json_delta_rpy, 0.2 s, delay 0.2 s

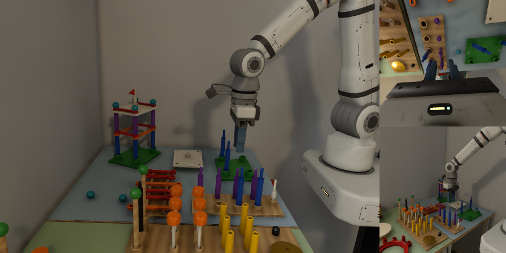R 446 130 163, 0 -1 -100, 2 -100 1, 30. Camera 585 856 433, 0 -96 -29, -100 -1 4

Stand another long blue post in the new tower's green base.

{"arm": {"position": {"x": -0.8, "y": 12.4, "z": -5.3}}}
